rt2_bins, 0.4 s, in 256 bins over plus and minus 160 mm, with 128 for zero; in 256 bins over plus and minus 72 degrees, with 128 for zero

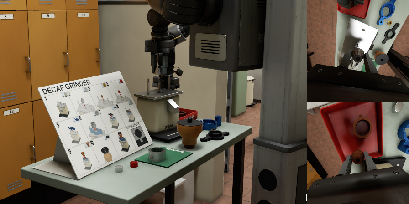R 633 -177 85, -1 0 -100, -96 -29 1, 37. L 520 -43 257, -1 0 -100, -96 -29 1, 38. Base. Camera -814 1095 510, 75 -62 -21, -64 -77 0

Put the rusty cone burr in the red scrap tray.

0 128 128 119 128 128 128 183 129 127 122 128 128 128 182 128 128 128
